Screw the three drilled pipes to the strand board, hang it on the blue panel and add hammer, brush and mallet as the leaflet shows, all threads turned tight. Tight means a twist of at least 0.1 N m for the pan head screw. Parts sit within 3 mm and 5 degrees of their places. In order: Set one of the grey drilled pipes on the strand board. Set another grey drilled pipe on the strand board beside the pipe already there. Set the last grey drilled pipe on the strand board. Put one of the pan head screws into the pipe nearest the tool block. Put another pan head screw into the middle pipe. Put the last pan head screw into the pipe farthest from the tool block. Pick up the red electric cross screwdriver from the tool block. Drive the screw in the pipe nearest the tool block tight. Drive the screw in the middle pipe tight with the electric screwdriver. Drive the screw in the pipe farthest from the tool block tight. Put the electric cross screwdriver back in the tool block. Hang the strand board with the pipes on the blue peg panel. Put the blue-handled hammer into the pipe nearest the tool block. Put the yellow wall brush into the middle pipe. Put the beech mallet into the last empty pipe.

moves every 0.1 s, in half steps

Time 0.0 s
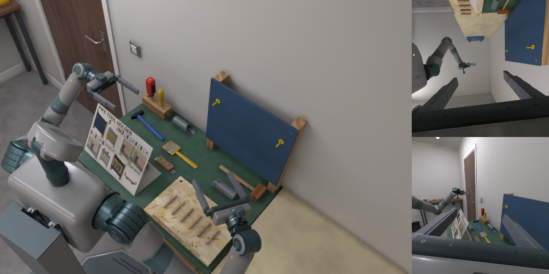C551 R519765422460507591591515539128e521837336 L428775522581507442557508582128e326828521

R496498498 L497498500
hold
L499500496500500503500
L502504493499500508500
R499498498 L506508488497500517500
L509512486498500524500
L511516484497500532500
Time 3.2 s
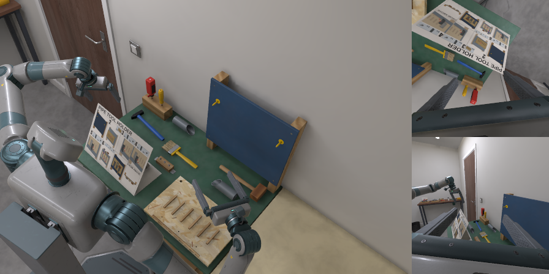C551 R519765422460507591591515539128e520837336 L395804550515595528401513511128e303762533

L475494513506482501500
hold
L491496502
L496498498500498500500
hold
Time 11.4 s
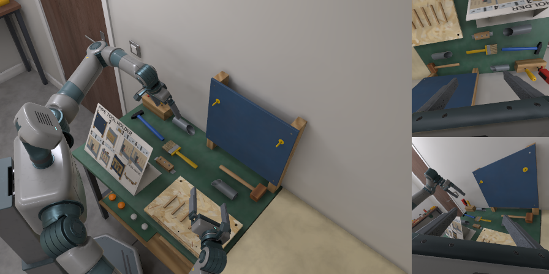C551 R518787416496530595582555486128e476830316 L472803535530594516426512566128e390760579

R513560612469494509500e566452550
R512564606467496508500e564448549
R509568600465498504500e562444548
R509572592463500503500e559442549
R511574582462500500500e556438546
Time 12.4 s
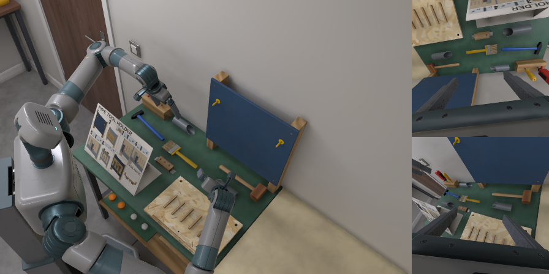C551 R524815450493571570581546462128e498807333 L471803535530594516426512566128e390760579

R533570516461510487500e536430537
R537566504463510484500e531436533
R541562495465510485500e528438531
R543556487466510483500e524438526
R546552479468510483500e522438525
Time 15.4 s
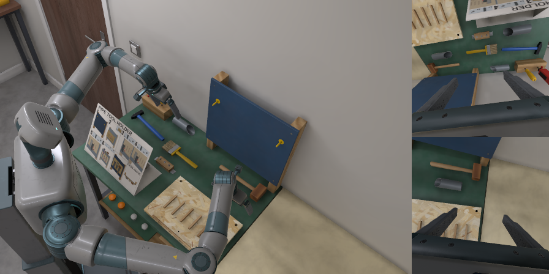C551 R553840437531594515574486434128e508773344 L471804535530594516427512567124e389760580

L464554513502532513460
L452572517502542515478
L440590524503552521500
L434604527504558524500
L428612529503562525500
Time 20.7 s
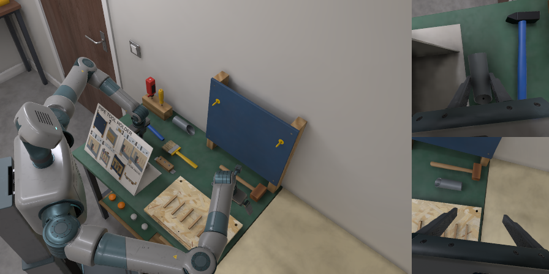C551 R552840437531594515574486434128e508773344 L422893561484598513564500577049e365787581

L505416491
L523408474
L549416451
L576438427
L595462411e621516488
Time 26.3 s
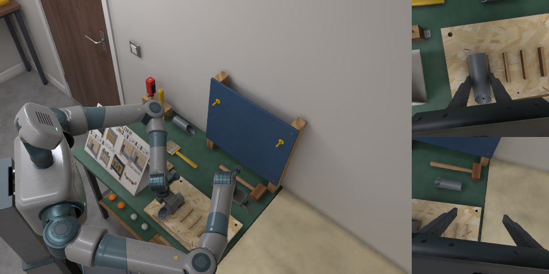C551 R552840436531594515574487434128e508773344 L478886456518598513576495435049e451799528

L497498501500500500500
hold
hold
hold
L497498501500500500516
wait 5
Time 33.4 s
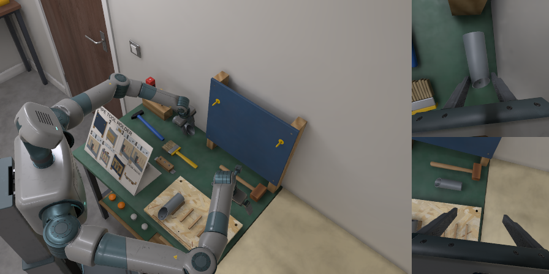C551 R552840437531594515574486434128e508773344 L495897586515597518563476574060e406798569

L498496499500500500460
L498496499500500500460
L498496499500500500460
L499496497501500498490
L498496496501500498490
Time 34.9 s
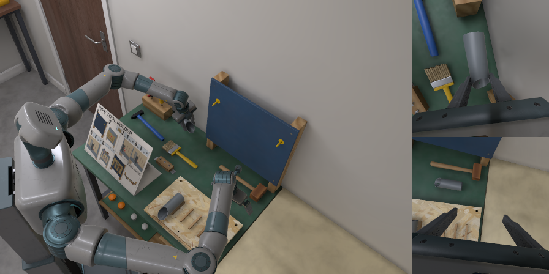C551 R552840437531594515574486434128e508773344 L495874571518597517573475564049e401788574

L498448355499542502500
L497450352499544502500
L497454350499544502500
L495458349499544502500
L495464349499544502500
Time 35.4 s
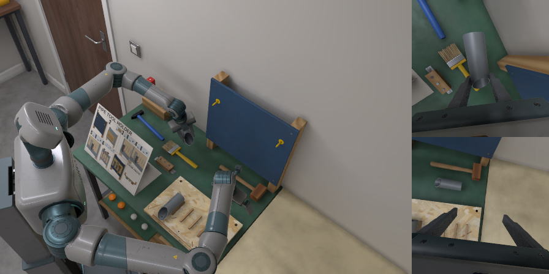C551 R552840437530594515574486434128e508773344 L495865543522597511588476540049e404784573

L496468347499544502500
L496474347500544500500e560496471
L497478345500542500500
L494484346500542500500
L495488344497542501500
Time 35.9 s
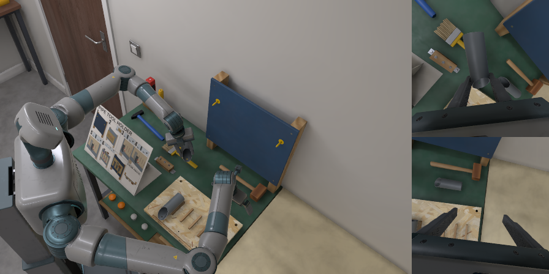C551 R552840437531594515574486434128e508774344 L495861513524597504596476513049e415784568

L495492344497542501500
L494496346499544502500
L494500346500544500500e582512436
L494504346500544500500e584512429
L494510346500542500500e582516424
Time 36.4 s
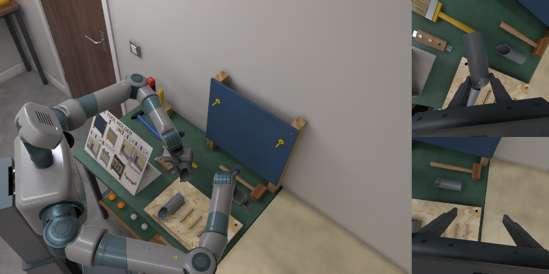C551 R552840436531594515574486434128e508773344 L494861483523597497596476484049e430786557

L496516347498542499500e579522417
L495522349498542499500e578522412
L494526350498544499500
L493530352500544500500
L493532352500542500500
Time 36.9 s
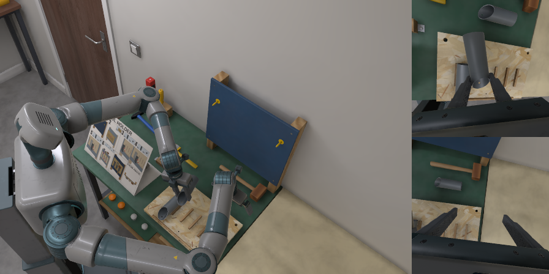C551 R552840436531594515574487434128e508773344 L493866453521597490587476457049e445790540

L493534352500542500500
L493540364498538499500
L493550385498532499500
L493558420498524499500
L495558455
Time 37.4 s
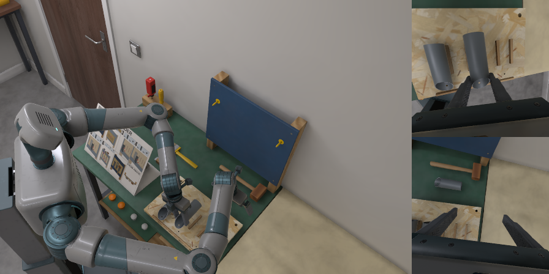C551 R553840436530594515574487434128e508773344 L492875430518597485575477439049e455797521

L497546479
L496528495
hold
L497502501
hold
hold
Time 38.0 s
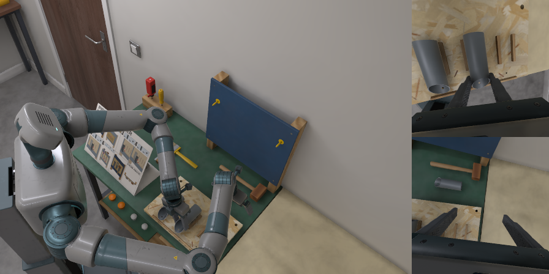C551 R553840436530594515574487434128e508773344 L492880428518597484574476437049e455801519

hold
hold
L496498502
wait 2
L499508506499500497500
L501518510498502496500
L501526510
L500526507498500496500
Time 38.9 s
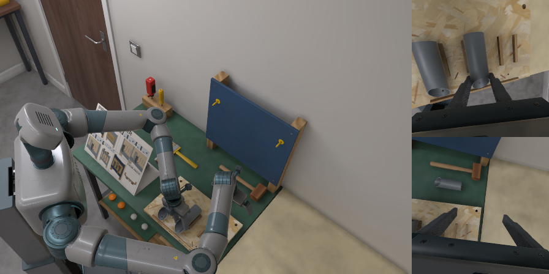C551 R553840436530594515574487434128e508773344 L493883429519597483573475437049e454802520

L501522503
L497516501
L496510500
L495504497
L497502498
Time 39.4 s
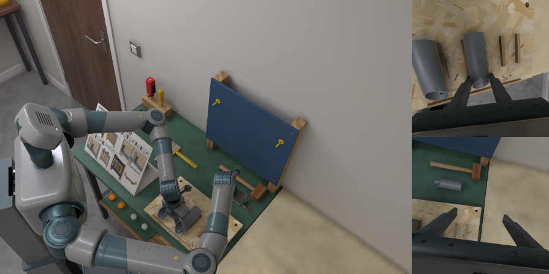C551 R553840436530594515574487434128e508773344 L493886429520596483574474438049e453805520

L497502498
L496502500
L496504500
hold
hold
L497498501
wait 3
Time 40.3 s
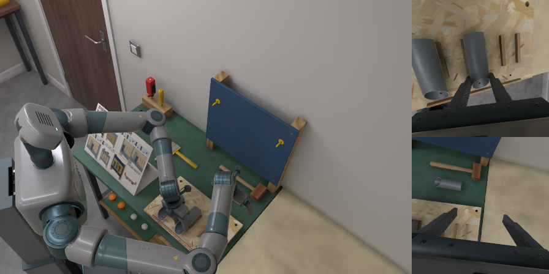C551 R553840436530594515574487434128e508774344 L492887429520596483574474438049e453805519

L497498501500500500516
hold
hold
hold
R498498499
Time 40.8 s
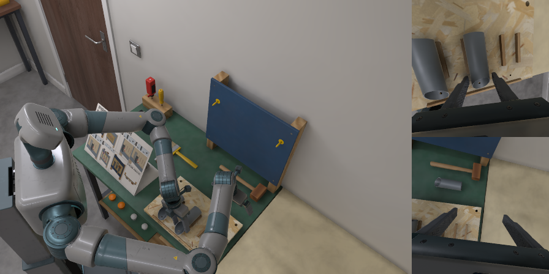C551 R553840436530594515574487434128e508773344 L492887429520596483574474438065e453805519

R511496490
R527494479498500499500
R554492463497500498500 L495486504
R574490449495500497500 L490468508
R589490440493500496500 L492442521
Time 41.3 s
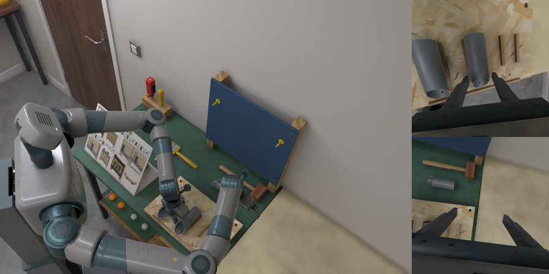C551 R561839430531594514574485435128e508773343 L492884429520596483574474438065e453804520

R590488438 L497424536
R579490445495498497500 L523430559
R562490456 L550450583
R538494472497500498500 L574476600
R521494485497500498500 L590492610499498502500
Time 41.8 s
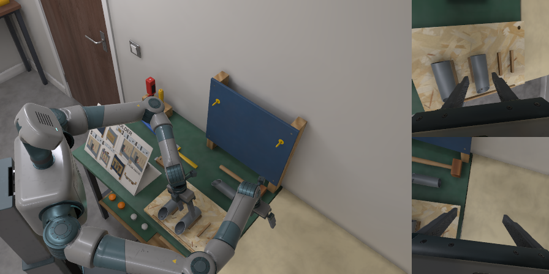C551 R575838421532594511575482436128e508772341 L500874442520596483574474438065e451796529

L595500613499490502500
L595504613496480502500
L592506609494464506500
L591506603490448508500
L580508594489436510500
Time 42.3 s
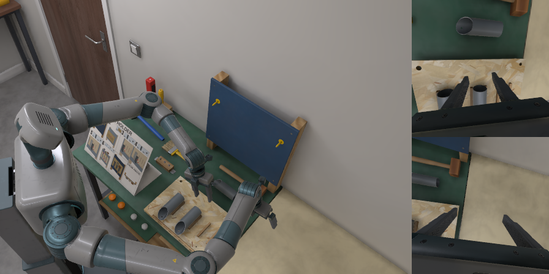C551 R576838420533594511575481436128e508772341 L519875464519597484586475455065e448794535

L571506584488430511500
L561506573488426511500
L554504564488426511500
L550506557488424511500
L546506552488426511500
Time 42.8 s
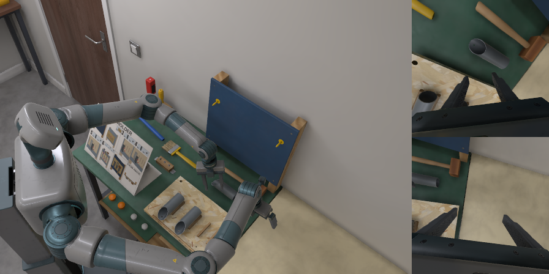C551 R576838420533594510575481436128e508772341 L531877477519597485598482504065e448796534

L542506547488426511500
L538506545490426513500
L536504541490426513500
L532504539490426513500
L528504531488430511500
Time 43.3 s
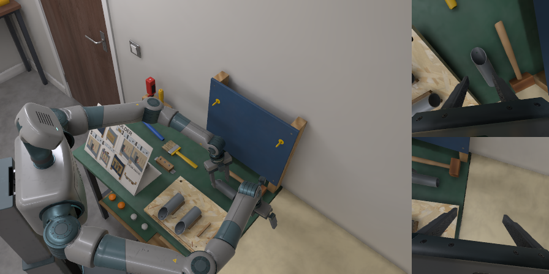C551 R576838420533594510575481436128e508772341 L539879486516598486585493552065e450797530

L525504527489438510500
L519502523491450506500
L514502518494462506500
L507500511498474503500
L503498507499486502500
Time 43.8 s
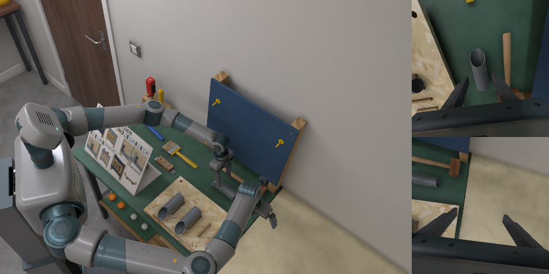C551 R576838420533594510575481436128e508772341 L543879489516598486566500575065e452798526

hold
hold
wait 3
R495498504
hold
hold
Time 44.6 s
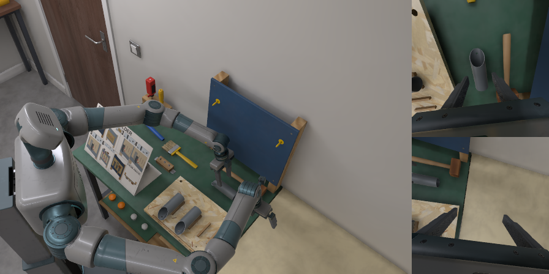C551 R576838421533594511575481436128e508772341 L543879490516598487565500576065e452798526

hold
hold
L500516496500500500515
L504532490500502500500
L508554484
L509564482
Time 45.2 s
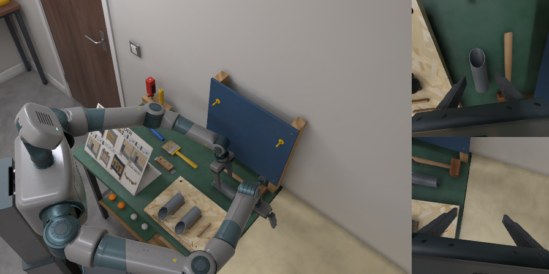C551 R575838421533594510575481436128e508772341 L544883489515598486565500576080e453800523

L509562485
L506552490
L504542493
L501532494
L499522497
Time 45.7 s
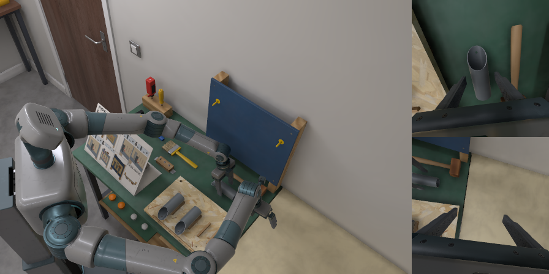C551 R576838421533594510575481436128e508772341 L546894486515598486565500576080e455805515

hold
hold
hold
hold
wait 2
L497496501500500500460
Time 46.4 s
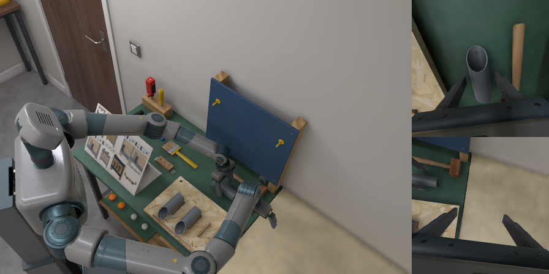C551 R576838421533594511575481436128e508772341 L546896486516598486565500576080e455806514

L497496501500500500460
L497496501500500500460
L496496500500500500490
L496496500500500500490
L496496500500500500490
L496488502
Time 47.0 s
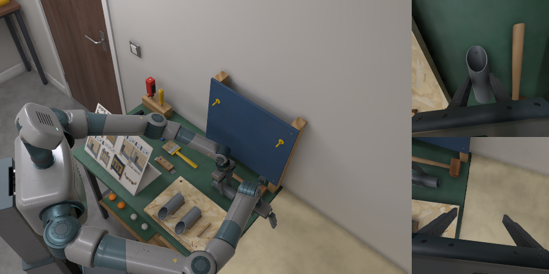C551 R576838421533594511575481436128e508772341 L546896486515598487565500576049e455806514

L496470502
L497444501
L497418498498496499500
L496408491498484499500
L497412482500464500500
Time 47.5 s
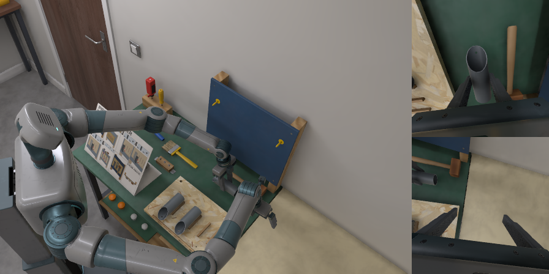C551 R576838421533594511575481436128e508772341 L546884485516598487562500578049e455801519

L497434470500446500500
L498456466500434500500
L495476462500430500500
L495484459500428500500
L491488457500428500500
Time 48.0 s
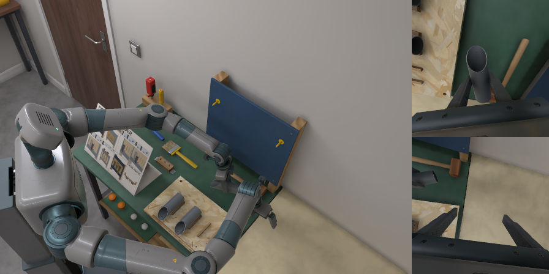C551 R576838421533594510575481436128e508772341 L546877478520598496522500598049e456797519

L489490453500426500500
L487490449500426500500
L483490447500426500500
L477490441500426500500
L474490439501426498500
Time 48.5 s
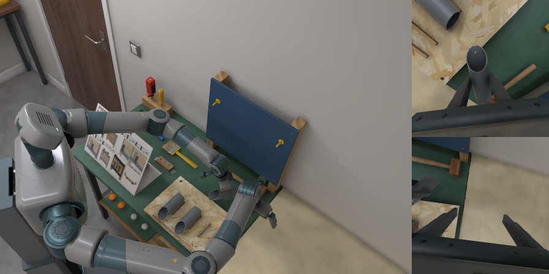C551 R576838421533594510575481436128e508772341 L543875468519598506472500596049e459797512

L469490432501426498500
L465488424501426498500
L457488410500430500500
L449486396500438500500
L441486383500452500500
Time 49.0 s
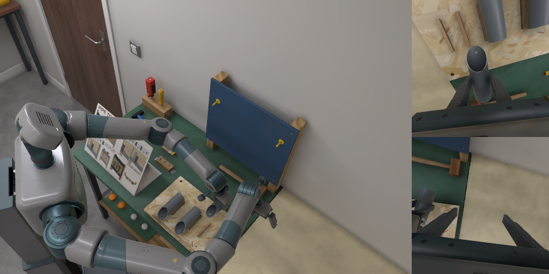C551 R576838421532594510575481436128e508772341 L536873451515598514432500573049e462798500

L435486377500468500500
L433488376500482500500
L433490376
L438500387
L448518405
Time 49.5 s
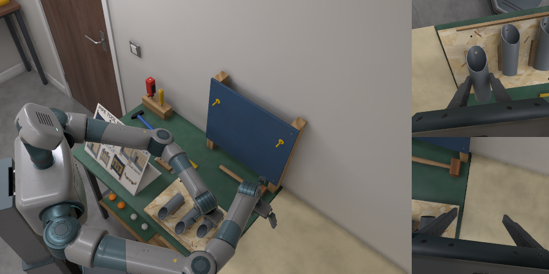C551 R575838421533594511575481436128e508772342 L524872427513598516424500565049e464800486

L462536432
L477546462
L487540483
L493524496
hold
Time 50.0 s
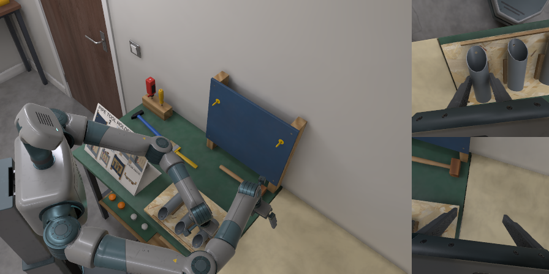C551 R576838421532594510575481436128e508772342 L521880420513598516424500565049e463805479

hold
hold
hold
L501506503502500501500
L504516505502498504500
L504524505
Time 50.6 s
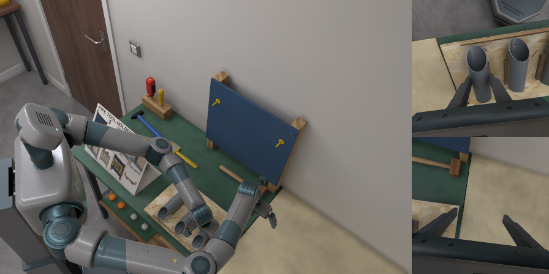C551 R576838421533594510575481436128e508772342 L521881420512598517424498565049e463805478

L502526504
L499522502
L496516502
L496508500
L494504499
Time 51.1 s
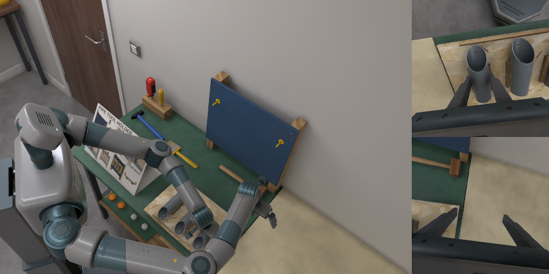C551 R576838421533594510575481436128e508772342 L521885421511598517424498564049e462807476

hold
L494500499
L496500500
L496502500
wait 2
L497502501500500500516
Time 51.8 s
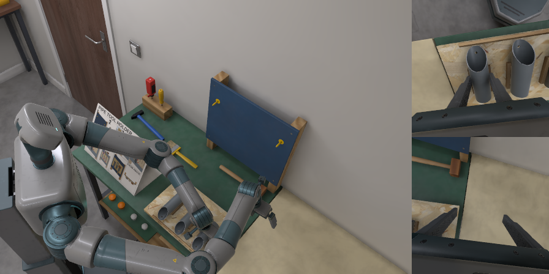C551 R575838421533594511575481436128e508772342 L521886420511598517424498565049e462807476

hold
hold
hold
hold
hold
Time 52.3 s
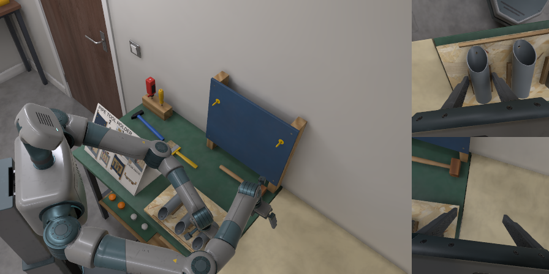C551 R576838421532594511575481436128e508772342 L521887420511598517424497565065e462808476

L496486500
L495470497
L492446497500504500500
L486422503500508500500
L480412528501520503500
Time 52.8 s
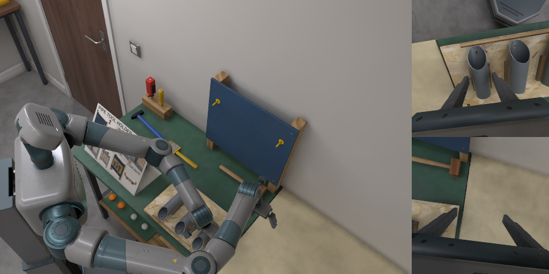C551 R576838421533594511575481436128e508772342 L520880420512598517425498566065e463805478

L474416564499538506500
L472432598499552509500
L469448622498564511500
L468460631498568511500
L466466634497572512500
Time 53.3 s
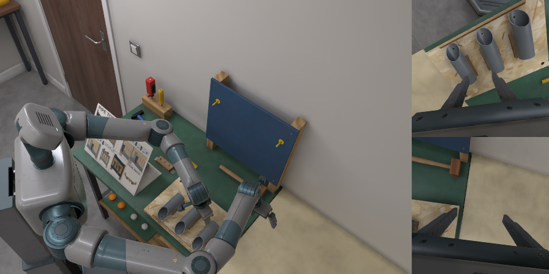C551 R576838421533594511575481436128e508772342 L516867437512598512450496587065e462797501

L463472635497572512500
L460476633497572512500
L457484631498572511500
L454488627498574511500
L449496624500574512500
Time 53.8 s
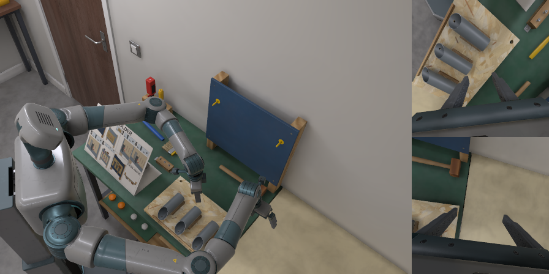C551 R576838421533594511575481436128e508772341 L509863462510599505498495600065e453792528

L447502620500574512500
L441508619500572512500
L435516617498570511500
L429524618498564511500
L423534617498556511500
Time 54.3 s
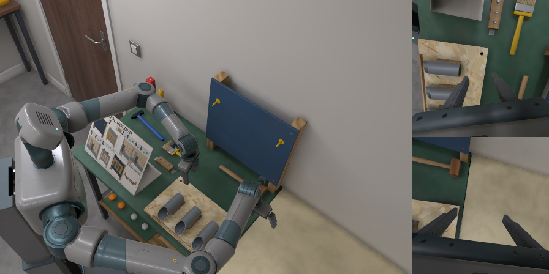C551 R575838421533594511575481436128e508772341 L498865486504600501545497589065e438789549

L419542612497544508500
L415548607499534506500e411506572
L413554599500522504500
L412560593501514503500
L416560587
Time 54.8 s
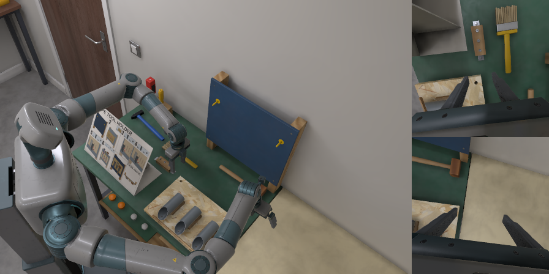C551 R575838421533594510575481436128e508772341 L482875507500600500565500576065e420791564

L422556576
L434548565
L448536550
L465524534
L480512518
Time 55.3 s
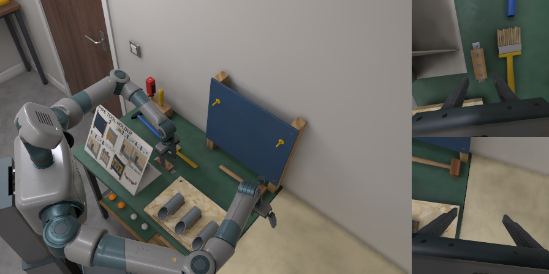C551 R575838421533594510575481436128e508772342 L469884520500600500566500575065e405793571

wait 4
L498498499
hold
L499498497
R498498499
hold
hold
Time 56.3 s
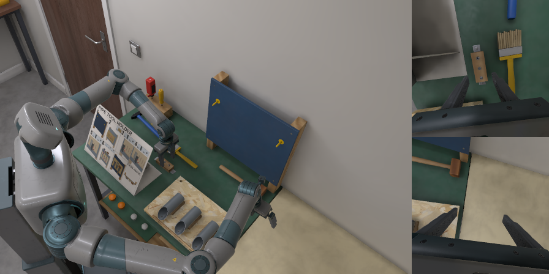C551 R575838421533594510575481436128e508772342 L469885520500600500566500575065e404794571

hold
L504510493500498500460
L512522489501498498460
L513530487501498498462
L511530490501498498500
L505526496
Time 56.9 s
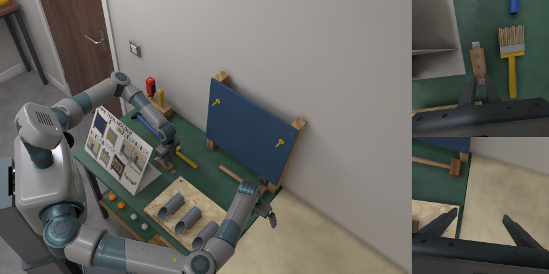C551 R576838421533594510575481436128e508772342 L470889519500600500565500576022e406796569

L499522497
L498514499
hold
hold
hold
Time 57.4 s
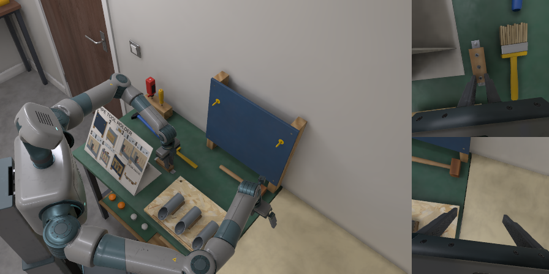C551 R575838421533594510575481436128e508772342 L471892519500600500565500576022e407798569

hold
L498498499500500500478
hold
hold
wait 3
L498488499
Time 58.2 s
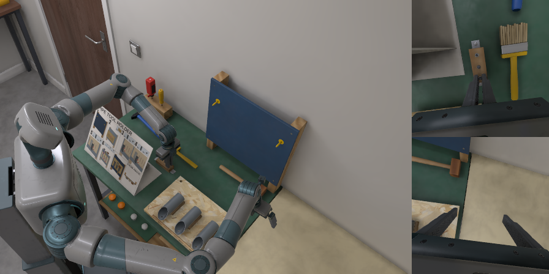C551 R575838421533594510575481436128e508772342 L471892519500600500565500576009e407798569

L498470499e505480503
L502442497
L508416495
L519396488
L533378485
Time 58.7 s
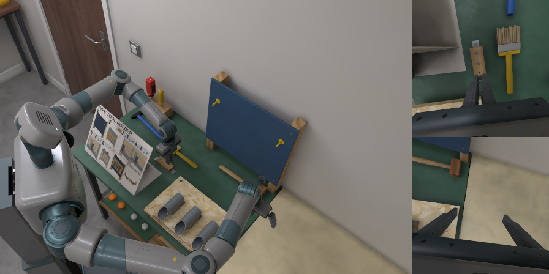C551 R575838421533594510575481436128e508772342 L472881518501600500565499576009e407792570

L545370481
L551364478
L551366468e560434479
L547370454
L539386430
